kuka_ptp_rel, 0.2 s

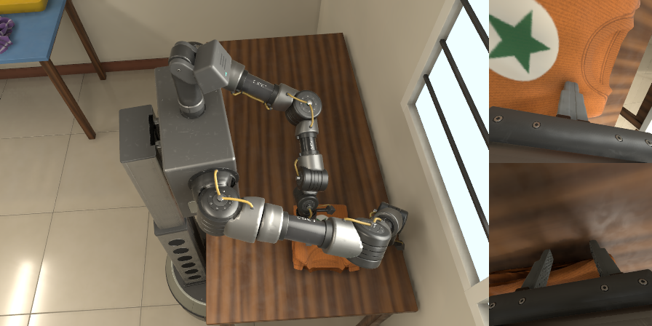R joints 80 23 -126 68 -55 13 -33, 532 -284 29, -17 2 -99, -14 -99 0, 60. L joints 70 -19 -113 78 -47 -19 -10, 355 -217 65, 3 -38 -92, -20 -91 37, 0. Torso joints 835. Base. Camera 95 -693 1427, 6 53 -85, 98 -18 -4

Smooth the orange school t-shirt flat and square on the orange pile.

R: PTP_REL {A1 0.32, A2 0.74, A3 0.44, A4 1.66, A5 -0.29, A6 -0.75, A7 1.01}
L: PTP_REL {A1 0.00, A2 0.00, A3 0.00, A4 -0.06, A5 0.01, A6 0.05, A7 -0.04}
L: GRIP(0.7)
